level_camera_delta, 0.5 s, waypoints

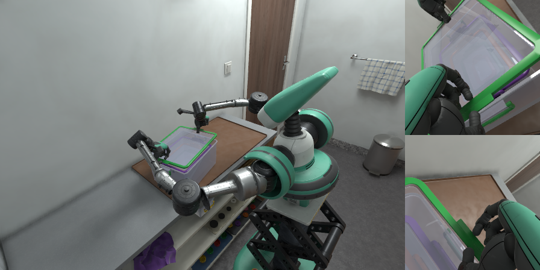R -58 674 1113, -4 100 2, 13 -2 99, 12, tips 19 27 107, 18 63 108, 6 45 63, -10 43 56, -22 42 51. L -232 673 836, -4 100 4, -53 2 -85, 9, tips 18 -30 107, 18 -64 108, 7 -45 63, -10 -43 56, -22 -42 51. Base. Camera 866, -3 54 84, 100 6 0

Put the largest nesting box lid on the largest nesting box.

R502512502500500500488t497506495i501493497m500500500r500500500l501499501 L498513498499500500491t500497499i502509495m500500500r500500500l500500500 B500500500
